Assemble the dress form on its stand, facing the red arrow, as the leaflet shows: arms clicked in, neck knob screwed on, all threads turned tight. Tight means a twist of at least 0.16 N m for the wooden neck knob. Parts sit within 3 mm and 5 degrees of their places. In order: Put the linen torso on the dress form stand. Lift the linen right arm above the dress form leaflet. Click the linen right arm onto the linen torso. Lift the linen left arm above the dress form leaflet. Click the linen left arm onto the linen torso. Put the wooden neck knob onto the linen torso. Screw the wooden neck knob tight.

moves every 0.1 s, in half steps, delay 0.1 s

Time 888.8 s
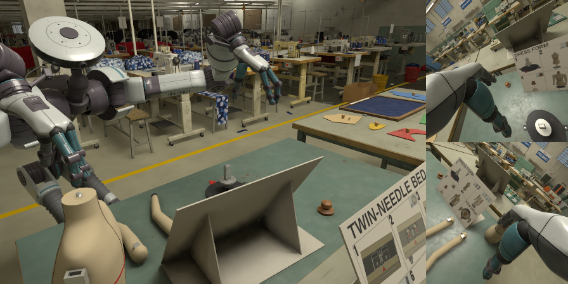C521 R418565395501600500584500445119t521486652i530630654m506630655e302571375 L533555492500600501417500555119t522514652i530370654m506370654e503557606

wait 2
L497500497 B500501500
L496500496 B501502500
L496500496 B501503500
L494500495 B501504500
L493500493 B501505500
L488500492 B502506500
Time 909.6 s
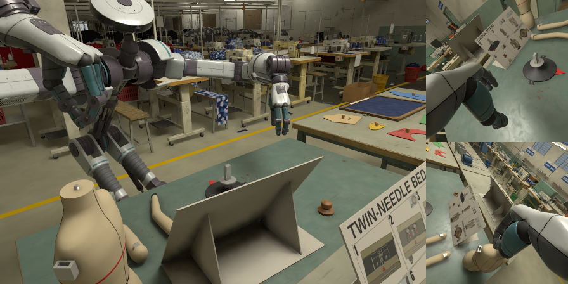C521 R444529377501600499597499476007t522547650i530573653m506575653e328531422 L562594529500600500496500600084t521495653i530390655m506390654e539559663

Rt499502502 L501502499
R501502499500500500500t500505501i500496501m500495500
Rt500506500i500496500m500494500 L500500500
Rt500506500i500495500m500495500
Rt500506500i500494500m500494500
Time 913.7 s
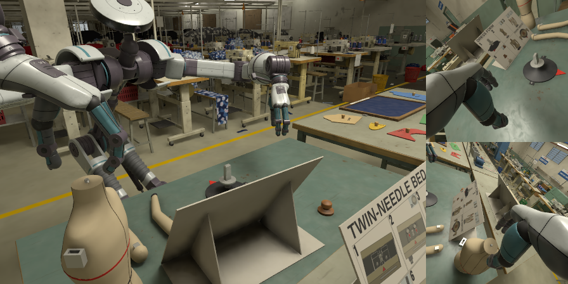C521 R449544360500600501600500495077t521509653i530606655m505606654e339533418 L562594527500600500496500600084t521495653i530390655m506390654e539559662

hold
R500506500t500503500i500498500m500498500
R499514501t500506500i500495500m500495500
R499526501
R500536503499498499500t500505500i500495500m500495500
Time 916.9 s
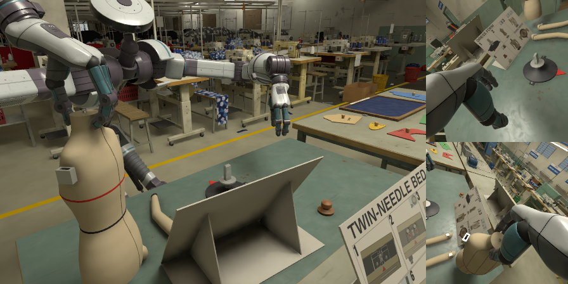C521 R443529386501600499598499479042t521524653i529587655m505586654e325532423 L562594527500600500496500600084t521495653i530390655m506390654e539559662

R490446604501516501500
R494448602501516501500
R501452603501516501500e504482501
R508454604501516501500
R515456605501516499500
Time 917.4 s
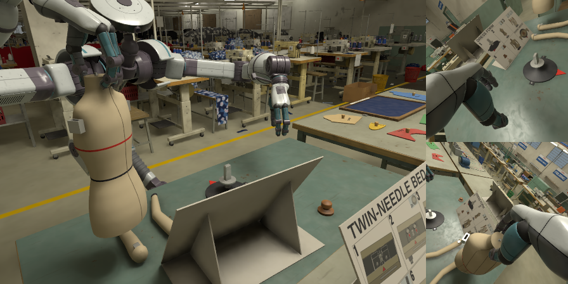C521 R442517413501600499593499464042t521524653i529587655m505586654e324529423 L562594527500600501496499600084t521495653i530390655m506390654e540559662

R522460604501518499500
R529464602501518501500
R538468602501516501500
R547474600501516501500e571460481
R554480595500516500500e583450486
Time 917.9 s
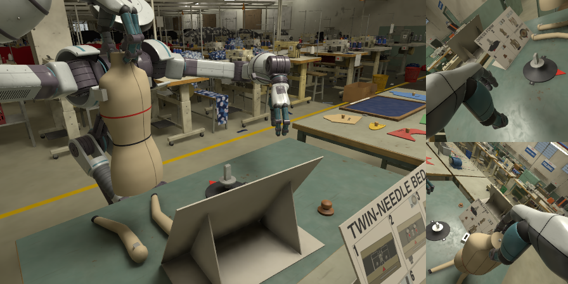C521 R450509440501600500587499450042t521524653i529587655m505586654e338521419 L562594527500600501496499600084t521495653i530390655m506390654e540559662

R561484590500516500500e591448488
R568490589500516500500e603450491
R575496584500516500500e609450496
R582500577500516500500e612452502
R586504569500516500500e615456507
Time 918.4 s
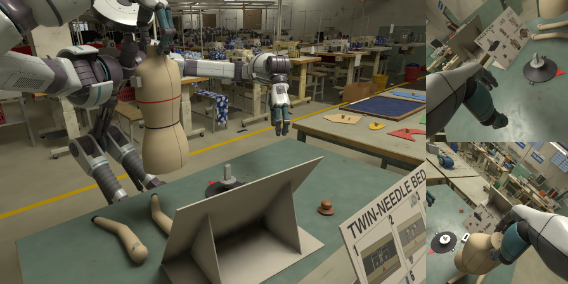C521 R469508463501600500578499437042t521524653i529587655m505586654e365508418 L562594527500600501496499600084t521495653i530390655m506390654e540559662

R590508565500518500500e615458513
R594514561500518500500e614460520
R593516555500516500500 L499500501
R590520549499514499500e603472529
R586524543499514499500e579462532
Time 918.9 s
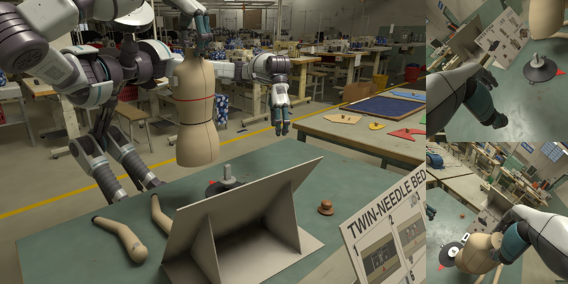C521 R493513479500600500567500426042t521524653i529587655m505586654e396499423 L562594527500600501496499600084t521495653i530390655m506390654e539559662

R574526535499514499500e562460532
R564524528500512497500e558476528
R552522523500508497500
R542520516500506500500
R530518511500506500500
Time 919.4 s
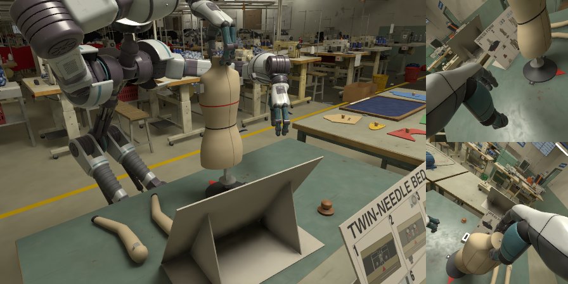C521 R510521486500600500560499420042t521524653i529587655m505586654e411494430 L562594527500600501496499600084t521495653i530390655m506390654e539559662

R520514508
R509508505
R501504501
hold
hold
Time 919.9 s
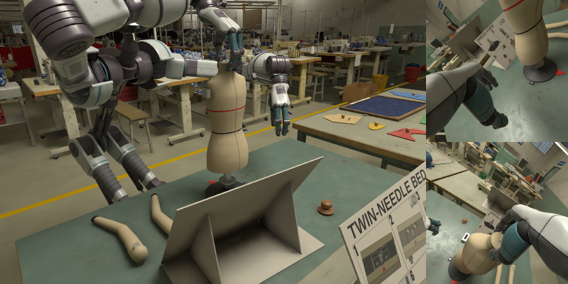C521 R513524487501600500558499419042t521524653i529587655m505586654e414495431 L562594527500600500496500600084t521495653i530390655m506390654e539559662

hold
hold
R499496501
hold
R497496503
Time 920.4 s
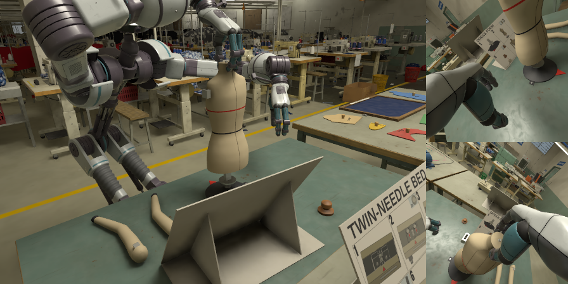C521 R513525487501600500558499419042t521524653i529587655m505586654e414496431 L562594527500600500496500600084t521495653i530390655m506390654e539559662

hold
hold
R500494500500502500500
hold
R499494501
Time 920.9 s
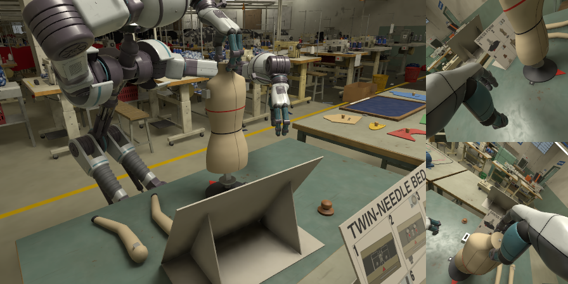C521 R513525487501600500558499418042t521524653i529587655m505586654e414495431 L562594527500600500496500600084t521495653i530390655m506390654e539559662

R497496503
R497496506
R497496506501500499500
R497496506
R497496506
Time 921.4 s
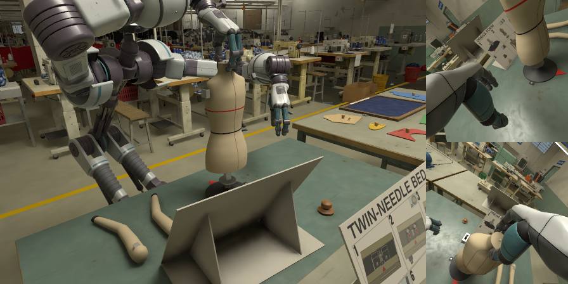C521 R512525488501600500558499418042t521524653i529587655m505586654e414496431 L562594527500600500496500600084t521495653i530390655m506390654e539559662

R496496507501500499500
hold
hold
R499494501
hold
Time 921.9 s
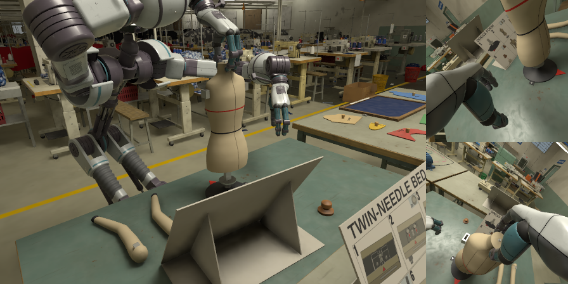C521 R512525489502600501558499418042t521524653i529587655m505586654e414496431 L562594527500600500496500600084t521495653i530390655m506390654e539559662

hold
Rt502535491i500474492
hold
hold
R499494499
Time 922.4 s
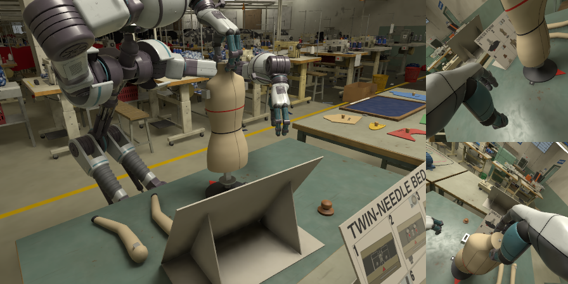C521 R512525489502600501558500418042t520524653i530587655m505586654e414496431 L562594527500600500496500600084t521495653i530390655m506390654e539559662

hold
R500494500
hold
hold
R499494501500502500500t505535490i499475492
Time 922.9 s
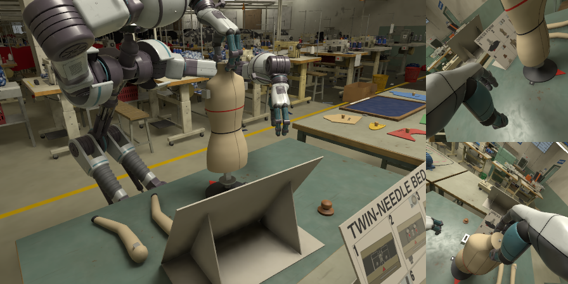C521 R512525489502600501558500418042t520524653i530587655m505586654e414496431 L562594527500600500496500600084t521495653i530390655m506390654e539559662

hold
R500496503499504499500
R500496503499506499500
R500496503500506500500e503490506
R500494503e502492504
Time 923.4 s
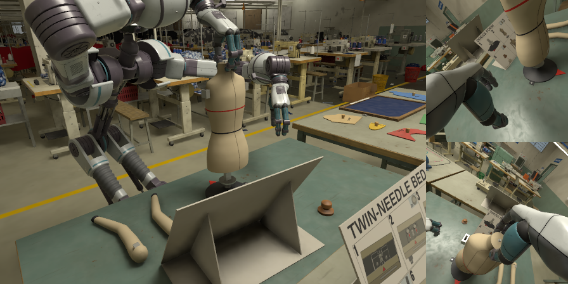C521 R512525489502600500554499416042t520524653i530587655m505586654e415495432 L562594527500600500496500600084t521495653i530390655m506390654e539559662

Re500494503
hold
hold
hold
R497496500
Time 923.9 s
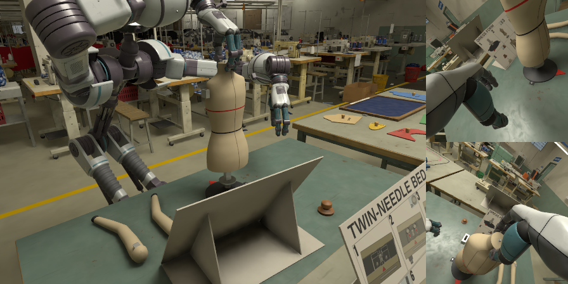C521 R512525490502600501554499416042t520524653i530587655m505586654e415494432 L562594527500600500496500600084t521495653i530390655m506390654e539559662

R494496500500498500500
R494496500t506535490
R494494500
hold
hold
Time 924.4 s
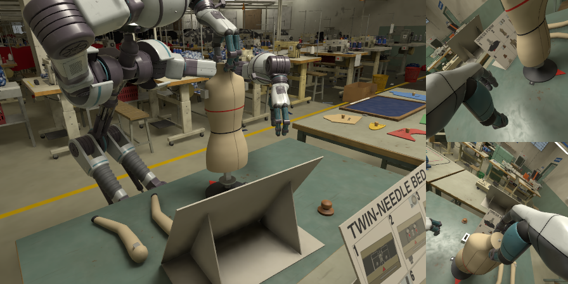C521 R511525489502600501555499416042t522524653i530587655m505586654e415495431 L562594527500600500496500600084t521495653i530390655m506390654e539559662

hold
R500496500500496500500
R500496500500494500500
R499500501500494500500
R499502501
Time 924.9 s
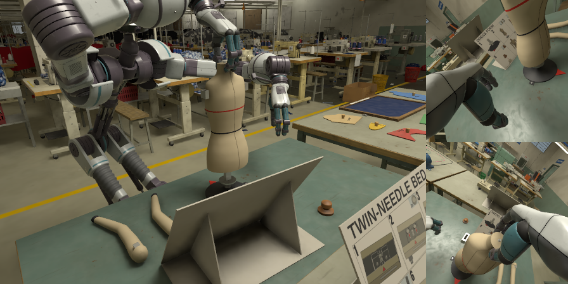C521 R511525489502600501558499418042t522524653i530587655m505586654e414495431 L562594527500600500496500600084t521495653i530390655m506390654e539559662

R499506501
R500506500
R500506500
R499506501
R499506501
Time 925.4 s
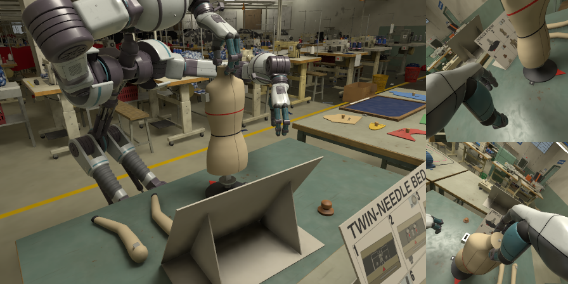C521 R511528489502600501558499418042t522524653i530587655m505586654e414497430 L562594527500600500496500600084t521495653i530390655m506390654e539559662

hold
hold
hold
R499500501
R499508501
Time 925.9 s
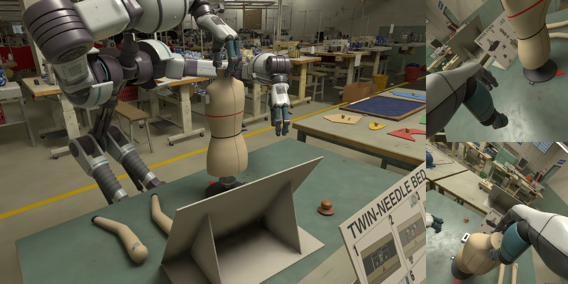C521 R511529489502600501558499418042t522524653i530587655m505586654e414498430 L562594527500600500496500600084t521495653i530390655m506390654e539559662

R500520500
R501528499e501512496
R500532500e498514493
R500532500e498514493
R500526500e500514494
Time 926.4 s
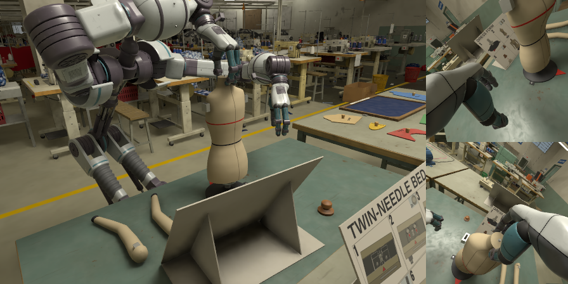C521 R512538489502600501558499419042t522524653i530587655m505586654e414501429 L562594527500600500496500600084t521495653i530390655m506390654e539559662

R500518500503500500500e498510496
R497510500t503535490e497506497
R497504500e497504497
hold
hold
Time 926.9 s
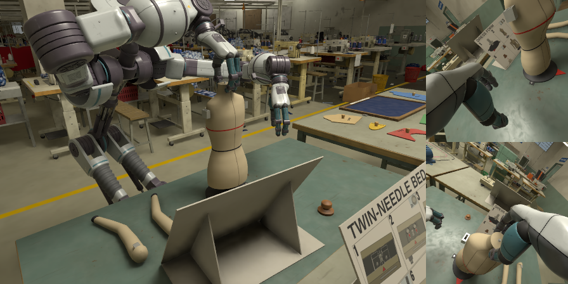C521 R512541489502600502558500418042t522524653i530587655m505586654e414503428 L562594527500600500496500600084t521495653i530390655m506390654e539559662

hold
R500502500500502500500t502527494i500481495m501492498
Rt501509499i500493499m500497499
Rt500499500i499500500m499500500
Ri499501500m500501500
R500494500500498500500i500501500
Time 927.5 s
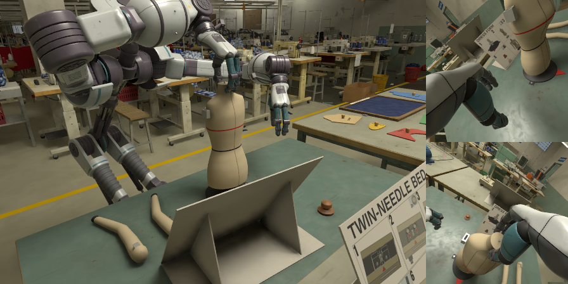C521 R512541489503600502557500418046t521521653i530588655m505587654e414503428 L562594528500600500496500600084t521495653i530390655m506390654e539559662

R500484500t500500499i500501500m500501500
R499470499t500498500i500502500m500503500
R494458497500498500500t500495500i500507499m500507500
R485456489500494500500t500494500i500511499m500510500e474482496
R473464476500486500500t500495500m501509500e454488488
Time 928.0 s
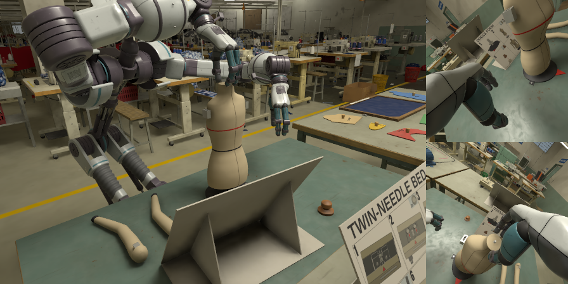C521 R510533488502600501559500420058t522517653i530596655m505594655e412500428 L562594528500600500496500600084t521495653i530390655m506390654e539559662

R456486460500476500500t500498500i500504500
R441508446500470500500
R433530440500464500500m500501500
R430548440501460501500
R435562444501458501500e368570467
